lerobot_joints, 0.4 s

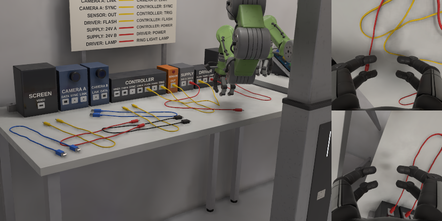R joints 23 -25 83 53 58 -144 -81, 439 -351 75, 0 1 -100, -42 91 1, 40, tips 18 -28 131, 18 28 130, -18 28 131, -18 -28 131. L joints -34 -46 82 76 122 145 -47, 334 27 58, 1 0 -100, 92 -40 1, 40, tips 18 28 131, 18 -28 130, -18 -28 130, -18 28 130. Torso joints 726. Base. Camera -953 1305 551, 76 -57 -30, -60 -80 2
{"right_j1.pos": 23.4, "right_j2.pos": -24.7, "right_j3.pos": 82.8, "right_j4.pos": 52.9, "right_j5.pos": 57.8, "right_j6.pos": -144.4, "right_j7.pos": -80.6, "right_grip.pos": 32, "right_thumb_x.pos": 18.1, "right_thumb_y.pos": -28.2, "right_thumb_z.pos": 131.2, "right_index_x.pos": 18.4, "right_index_y.pos": 28.2, "right_index_z.pos": 130.4, "right_middle_x.pos": -18.4, "right_middle_y.pos": 27.9, "right_middle_z.pos": 130.8, "right_ring_x.pos": -18.4, "right_ring_y.pos": -27.8, "right_ring_z.pos": 130.9, "left_j1.pos": -34.2, "left_j2.pos": -46.2, "left_j3.pos": 81.7, "left_j4.pos": 76.2, "left_j5.pos": 122.2, "left_j6.pos": 144.5, "left_j7.pos": -47.1, "left_grip.pos": 31, "left_thumb_x.pos": 18.2, "left_thumb_y.pos": 27.7, "left_thumb_z.pos": 130.5, "left_index_x.pos": 18.4, "left_index_y.pos": -27.9, "left_index_z.pos": 130.4, "left_middle_x.pos": -18.4, "left_middle_y.pos": -28.3, "left_middle_z.pos": 130.4, "left_ring_x.pos": -18.4, "left_ring_y.pos": 28.4, "left_ring_z.pos": 130.4, "t1.pos": 726.0, "forward.pos": 0.0, "left.pos": 0.0, "turn_left.pos": 0.0}

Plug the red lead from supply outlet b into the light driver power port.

{"right_j1.pos": 23.4, "right_j2.pos": -24.6, "right_j3.pos": 82.7, "right_j4.pos": 52.9, "right_j5.pos": 57.7, "right_j6.pos": -144.3, "right_j7.pos": -80.6, "right_grip.pos": 32, "right_thumb_x.pos": 18.1, "right_thumb_y.pos": -28.2, "right_thumb_z.pos": 131.0, "right_index_x.pos": 18.4, "right_index_y.pos": 28.3, "right_index_z.pos": 130.3, "right_middle_x.pos": -18.4, "right_middle_y.pos": 28.2, "right_middle_z.pos": 131.0, "right_ring_x.pos": -18.4, "right_ring_y.pos": -27.9, "right_ring_z.pos": 130.8, "left_j1.pos": -39.0, "left_j2.pos": -57.3, "left_j3.pos": 81.0, "left_j4.pos": 85.7, "left_j5.pos": 125.8, "left_j6.pos": 140.1, "left_j7.pos": -57.2, "left_grip.pos": 31, "left_thumb_x.pos": 18.2, "left_thumb_y.pos": 27.7, "left_thumb_z.pos": 130.6, "left_index_x.pos": 18.4, "left_index_y.pos": -28.0, "left_index_z.pos": 130.4, "left_middle_x.pos": -18.4, "left_middle_y.pos": -28.4, "left_middle_z.pos": 130.3, "left_ring_x.pos": -18.4, "left_ring_y.pos": 28.4, "left_ring_z.pos": 130.3, "t1.pos": 725.9, "forward.pos": 0.2, "left.pos": -0.1, "turn_left.pos": 0.0}
